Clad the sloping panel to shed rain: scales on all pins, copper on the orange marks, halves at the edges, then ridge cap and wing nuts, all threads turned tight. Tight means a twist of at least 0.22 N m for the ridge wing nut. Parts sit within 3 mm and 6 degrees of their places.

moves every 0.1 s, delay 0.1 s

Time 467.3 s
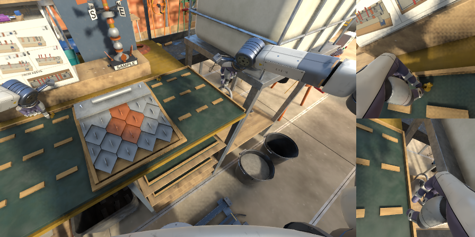C549 R554603395500600500497500600006t515532624i515562625m506544575r490540566l479539560e607547305 L338629366500600501587500450000t515462625i517449625m506456573r490460564l479461558e369550276

L501490500t501484494i501509495m500500497r500500497l500500498
L503479500499501500500t501484494m500500497l500500498
L514469498500504500500t502487495i502513494m500500497r500500497l500500498
L527465495500507500500
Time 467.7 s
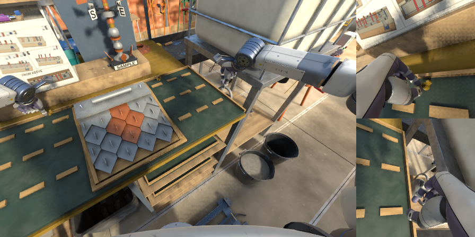C549 R554603395500600500497500600006t515532624i515562625m506544575r490540566l479539560e607547305 L340622366500600500586500448000t515459624i516446625m506456569r491460560l479461555e368547274

L537465493500509500500t502489496m500500497r500500497l500499498
L542467492500510500500
L545469492499511500500m500500497r499499498l500499498
L544471493499511500500
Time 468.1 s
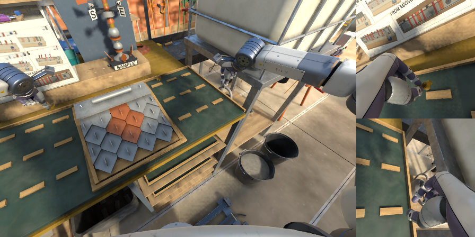C549 R554603395500600500497500600006t515532624i515562625m506544575r490540566l479539560e607547306 L354610363499600501579501439000t516459624i518446625m506456566r491460558l479460553e365542268

L544471493499512499500m500499498l500499499
L545471492500512499500m500499498r500499499l500499499
L548476491500512499500e499490494
L550483491500512500500e501490499
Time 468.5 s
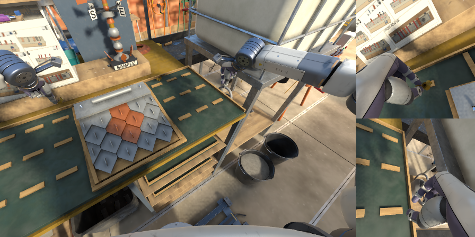C549 R554603395500600500497500600006t515532624i515562625m506544575r490540566l479539560e607547305 L372598360500600500568501427000t516459624i518446625m506455563r490459557l478459551e364539263

L546493492499511500500r500498499
L538502494499510500500
L523504497500506499500
hold
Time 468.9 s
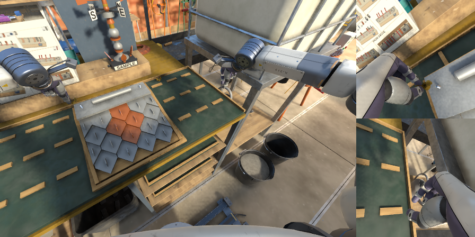C549 R554604395500600500497500600006t515532624i515562625m506544575r490540566l479539560e607547306 L389596357499600500557500418000t516459624i518446625m506455563r490457556l478458551e364537263

hold
hold
hold
hold
L503502501502496503500
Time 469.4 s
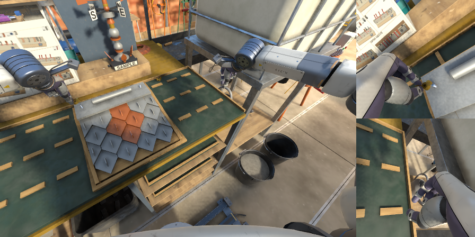C549 R554604395500600500497500600006t515532624i515562625m506544575r490540566l479539560e607547306 L390597357500600500556500417000t516459624i518446625m506455563r490457556l478458551e364537263

L505503501504491506500
L507504501506489508500
L507505502506489508500
L504506501
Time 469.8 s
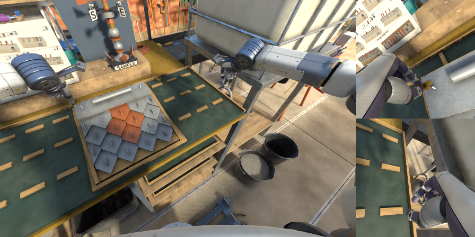C549 R554604395500600500497500600006t515532624i515562625m506544575r490540566l479539560e607547306 L391597357493600505564508423000t516459624i518446625m506455563r490457556l478458551e366537267

L501508500501497502500
L498508500
L497507501
L499506501
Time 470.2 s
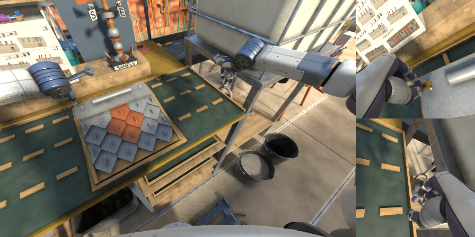C549 R554604395500600500497500600006t515532624i515562625m506544575r490540566l479539560e607547306 L392601358488599507568514428000t516459624i518446625m506455563r490457556l478458551e367537270

L501506500
L501507500
L500507500500501500500
L499504500500506500500
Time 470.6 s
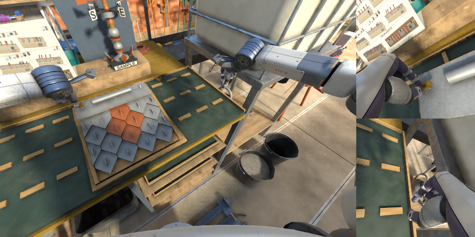C549 R553604395500600500497500600006t515532624i515562625m506544575r490540566l479539560e607547305 L392603358488599507568513428000t516459624i518446625m506455563r490457556l478458551e367538270

L499501500500513500500
L498500501500520500500
L498500502500524500500e490501478
L498500502500517500500
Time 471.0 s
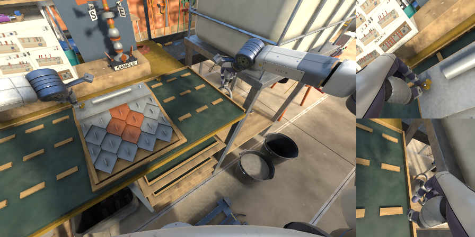C549 R554604395500600500497500600006t515532624i515562625m506544575r490540566l479539560e607547306 L392604358489599509556513418000t516459624i518446625m506455563r490457556l478458551e365539266

hold
hold
hold
hold
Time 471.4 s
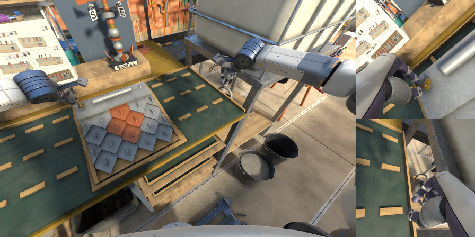C549 R554603395500600500497500600006t515532624i515562625m506544575r490540566l479539560e607547306 L391604359491599510543513411000t516459624i518446625m506455563r490457556l478458551e363539262

L500501501500501500500t501494498i500507497
Lt499500500i500501500
Lt500502500i500498500
Lt500504500i500496500
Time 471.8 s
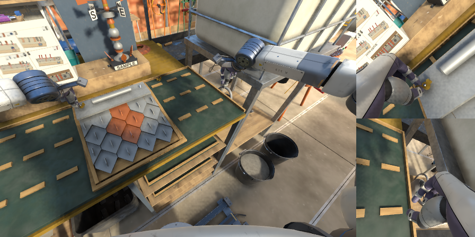C549 R554603395500600500497500600006t515532624i515562625m506544575r490540566l479539560e607547306 L391604359491599510542513410000t516461624i517445626m506455563r490457556l478458551e363539262

Lt500510500i499489500m500500502r500501502l500501501
L500500500t500518500i499484500m500503504r500504504l501503503
Lt499514500m500500505r500501505l501502505
Lt499507500i499494500m500500506r500501503
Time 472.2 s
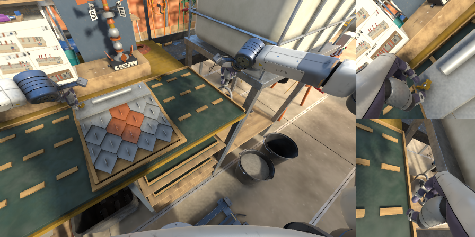C549 R554604395500600500497500600006t515532624i515562625m506544575r490540566l479539560e607547305 L391604359491599510542513410015t516474624i516432625m506457566r490459558l478461553e363539262

Li499498500m500500506r500499505l500500502
Lm500500505l500500502
Lm500500504
Lr500500502l500500502
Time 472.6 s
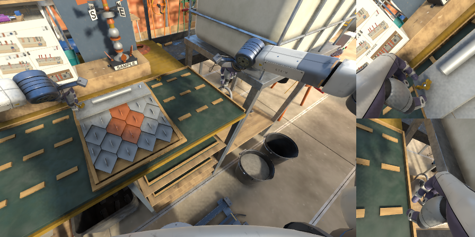C549 R554604395500600500497500600006t515532624i515562625m506544575r490540566l479539560e607547306 L391604359491599510542513410020t515478624i515428625m506456572r490459564l478461557e363539262

hold
Lr500501501l500500502
L500501501498500498500r500501501
L500501504496499496500l501500501
L500501507494499495500
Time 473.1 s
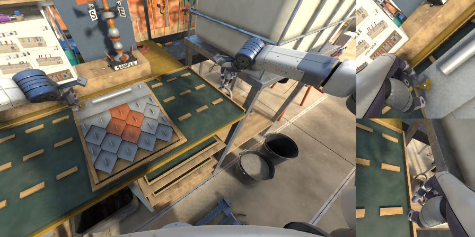C549 R554603395500600500497500600006t515532624i515562625m506544575r490540566l479539560e607547306 L391604359493599509542511410021t515478624i515428625m506456574r490460566l478461559e363539262

L501501508493500494500
L496500509494500495500
L486500509
L484500513
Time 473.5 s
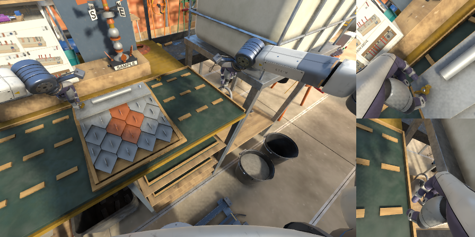C549 R554604395500600500497500600006t515532624i515562625m506544575r490540566l479539560e607547305 L391604362499600500543500410021t515478624i515428625m506456574r490460566l479461559e365538266

L490500521
L503500525
L517501521t500495499
L525501508t502494499
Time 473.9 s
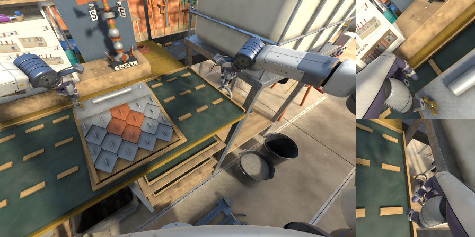C549 R554603395500600500497500600006t515532624i515562625m506544575r490540566l479539560e607547306 L389604370500600500543500410024t512481625i515428625m506456574r490460566l479461559e368538271

L527499493t504495500
L520500480500500500500t505498501
L507500472t505502501
L491501474t503504501e488500477
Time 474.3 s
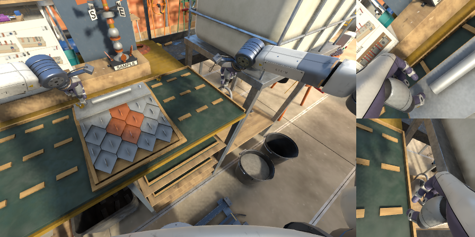C549 R553604395500600500497500600006t515532624i515562625m506544575r490540566l479539560e607547305 L397604366499600500543500410015t516473624i515428625m506456574r490460566l479461559e369537273

L478501483t500505501
L472501497t496504500
L474501511t496501500
L485501522t497500500
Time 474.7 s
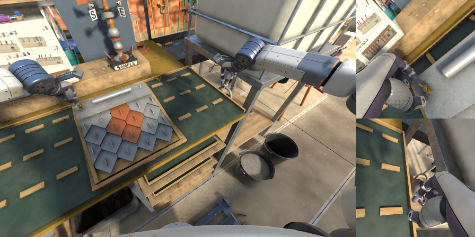C549 R554603395500600500497500600006t515532624i515562625m506544575r490540566l479539560e607547306 L389604362500600500543500410021t517478625i515428625m506456574r490460566l479461559e365538266

L500500527
L513499523
L523500513
L526500500t503498499
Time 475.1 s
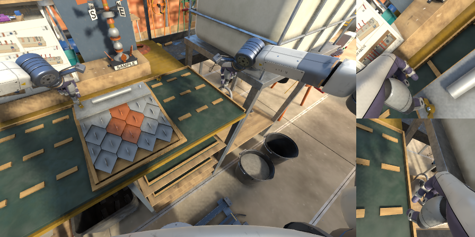C549 R554603395500600500497500600006t515532624i515562625m506544575r490540566l479539560e607547305 L389605370500600499543500410022t512480625i515428625m506456574r490460566l479461559e368537272

L524500487t505498499
L514500477t505501500
L500500472t504504501
L486501477t501505501e488500477
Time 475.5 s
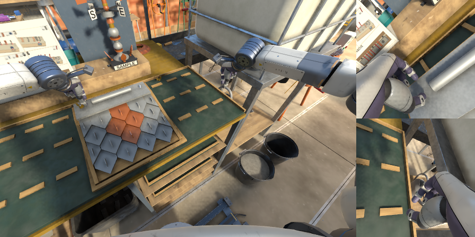C549 R553604395500600500497500600006t515532624i515562625m506544575r490540566l479539560e607547305 L397604365499600500543500410018t517475624i515428625m506456574r490460566l479461559e368537272

L474501488
L473501503t498501500
L479501517t498500500
L492500525t498499500
